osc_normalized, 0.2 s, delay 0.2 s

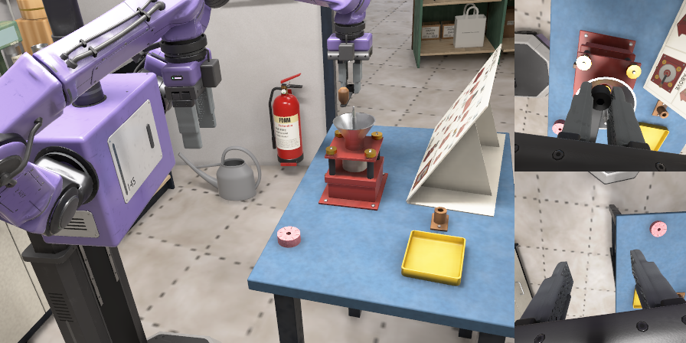R 340 -153 368, 0 0 -100, 0 100 0, 66. L 551 305 258, 0 0 -100, 99 -14 0, 21. Base. Camera 634 -855 710, -24 83 -50, 97 22 -11

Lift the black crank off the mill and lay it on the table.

[0.000, 0.000, 0.000, 0.000, 0.000, 0.000, -0.40, -0.054, 0.245, -0.154, 0.000, 0.000, 0.000, 1.00, 0.000, 0.000, 0.000]
